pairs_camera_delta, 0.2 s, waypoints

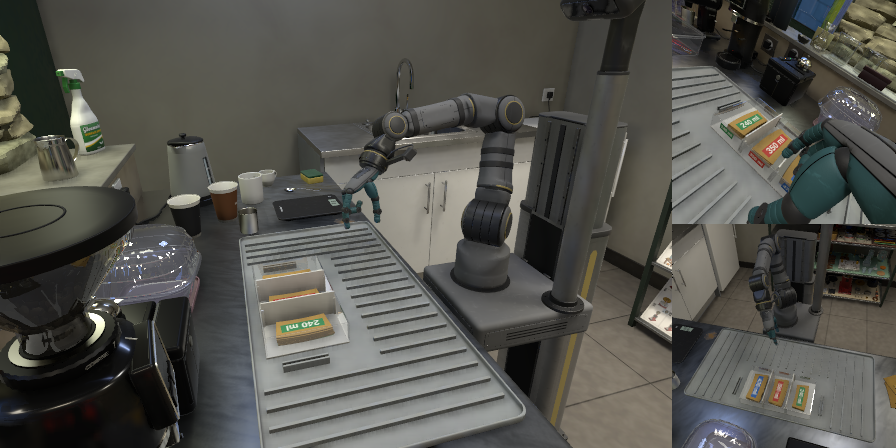R 56 -7 884, 14 98 11, -90 17 -40, 40, tips 13 4 104, 13 75 105, 5 36 62. Base. Camera 509, -3 -92 -40

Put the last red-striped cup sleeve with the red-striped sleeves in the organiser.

position x=+21 y=-8 z=+12 rotation rx=-0.3 ry=+9.5 rz=+2.0 grip=+1 thumb thumb_x=+0 thumb_y=+0 thumb_z=+0 index index_x=+0 index_y=+1 index_z=+0 middle middle_x=+0 middle_y=+0 middle_z=+0 | base forward=+0 left=+0 turn_left=+0.0
